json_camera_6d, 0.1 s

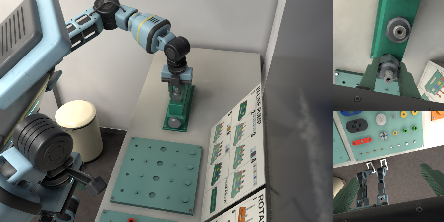R -192 199 669, 1 73 69, -17 68 -71, 110. L 41 -65 1297, 2 71 70, 98 12 -15, 33. Base. Camera 982, -1 -72 -69
{"right": {"position": [-0.192, 0.199, 0.669], "rotation": [0.986, 0.108, -0.129, -0.168, 0.679, -0.715], "gripper": 0.110}, "left": {"position": [0.041, -0.065, 1.297], "rotation": [0.190, -0.689, 0.700, 0.982, 0.121, -0.148], "gripper": 0.033}, "base": [0.000, 0.000, 0.000]}

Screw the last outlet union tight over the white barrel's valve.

{"right": {"position": [-0.192, 0.199, 0.669], "rotation": [0.986, 0.109, -0.129, -0.168, 0.679, -0.715], "gripper": 0.110}, "left": {"position": [0.041, -0.064, 1.298], "rotation": [0.465, -0.624, 0.628, 0.885, 0.311, -0.346], "gripper": 0.000}, "base": [0.000, 0.000, 0.000]}
